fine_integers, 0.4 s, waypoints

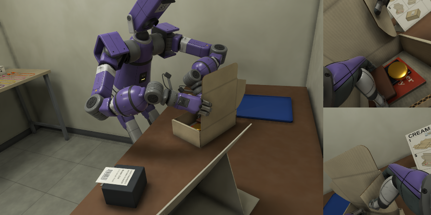R 597 -87 188, 0 85 -53, 100 0 0, 36, tips 14 11 125, 21 62 126, 4 62 125, -13 62 122. L 513 24 39, 3 -1 -100, -100 1 -3, 96, tips 15 8 124, 21 -105 125, 3 -103 125, -13 -104 122. Base. Camera 1166 -745 611, -72 55 -43, 64 76 -11
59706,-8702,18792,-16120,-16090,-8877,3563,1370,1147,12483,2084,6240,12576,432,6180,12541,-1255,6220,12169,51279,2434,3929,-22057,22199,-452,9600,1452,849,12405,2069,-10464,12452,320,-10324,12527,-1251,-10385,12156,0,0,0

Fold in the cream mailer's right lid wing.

60320,-8460,18938,-16132,-16073,-8890,1399,1558,3176,12185,2087,5336,12305,431,5701,12361,-1255,5461,12172,51168,2560,3235,-22036,22203,-380,8240,1470,-2250,12708,2016,-8758,12834,424,-9256,12566,-1210,-9898,12264,7,11,0
